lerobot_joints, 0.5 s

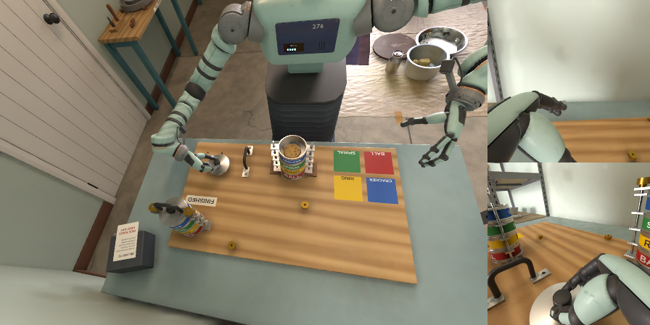R joints 24 43 6 84 130 -103 23, 469 -295 49, -38 66 -65, 87 49 -1, 10, tips 13 23 104, 13 53 105, 5 38 52. L joints 39 110 -35 128 88 -16 86, 481 265 246, 20 -74 -64, -97 -22 -4, 81, tips 13 16 100, 17 -94 102, 3 -95 102. Torso joints 208. Base. Camera 835 16 775, -44 -25 -86, -17 97 -19
{"right_j1.pos": 23.7, "right_j2.pos": 43.2, "right_j3.pos": 6.1, "right_j4.pos": 83.9, "right_j5.pos": 130.2, "right_j6.pos": -103.4, "right_j7.pos": 23.1, "right_grip.pos": 13, "right_thumb_x.pos": 12.5, "right_thumb_y.pos": 22.5, "right_thumb_z.pos": 104.1, "right_index_x.pos": 13.3, "right_index_y.pos": 52.9, "right_index_z.pos": 105.1, "right_middle_x.pos": 5.4, "right_middle_y.pos": 37.9, "right_middle_z.pos": 52.5, "left_j1.pos": 39.3, "left_j2.pos": 110.5, "left_j3.pos": -35.2, "left_j4.pos": 128.0, "left_j5.pos": 87.6, "left_j6.pos": -15.9, "left_j7.pos": 86.1, "left_grip.pos": 100, "left_thumb_x.pos": 12.8, "left_thumb_y.pos": 16.2, "left_thumb_z.pos": 100.0, "left_index_x.pos": 17.3, "left_index_y.pos": -94.3, "left_index_z.pos": 102.0, "left_middle_x.pos": 3.2, "left_middle_y.pos": -95.3, "left_middle_z.pos": 102.4, "t1.pos": 207.6, "forward.pos": 0.0, "left.pos": 0.0, "turn_left.pos": 0.0}

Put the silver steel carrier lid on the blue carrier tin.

{"right_j1.pos": 25.8, "right_j2.pos": 47.0, "right_j3.pos": 4.8, "right_j4.pos": 100.9, "right_j5.pos": 127.4, "right_j6.pos": -96.5, "right_j7.pos": 40.8, "right_grip.pos": 0, "right_thumb_x.pos": 14.3, "right_thumb_y.pos": 38.5, "right_thumb_z.pos": 99.6, "right_index_x.pos": 15.5, "right_index_y.pos": 37.9, "right_index_z.pos": 100.0, "right_middle_x.pos": 5.4, "right_middle_y.pos": 37.5, "right_middle_z.pos": 53.1, "left_j1.pos": 39.4, "left_j2.pos": 110.7, "left_j3.pos": -35.2, "left_j4.pos": 128.1, "left_j5.pos": 87.6, "left_j6.pos": -15.8, "left_j7.pos": 86.1, "left_grip.pos": 100, "left_thumb_x.pos": 12.4, "left_thumb_y.pos": 17.2, "left_thumb_z.pos": 99.7, "left_index_x.pos": 17.5, "left_index_y.pos": -95.6, "left_index_z.pos": 101.2, "left_middle_x.pos": 3.2, "left_middle_y.pos": -95.4, "left_middle_z.pos": 102.3, "t1.pos": 207.0, "forward.pos": -0.1, "left.pos": 0.1, "turn_left.pos": 0.0}
